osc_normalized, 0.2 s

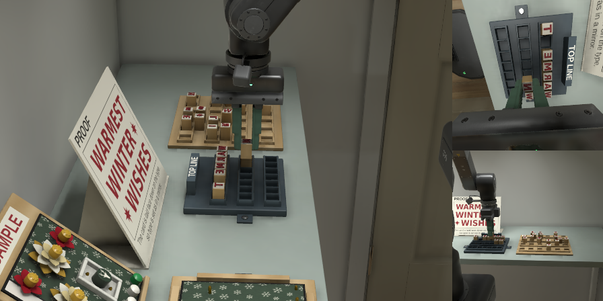R 506 -32 76, 0 0 -100, 100 0 0, 17. Base. Camera 501 1077 597, 3 -90 -44, -100 -4 1

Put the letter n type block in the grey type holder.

[0.000, 0.000, 0.000, 0.000, 0.000, 0.000, 0.82, 0.000, 0.000, 0.000]
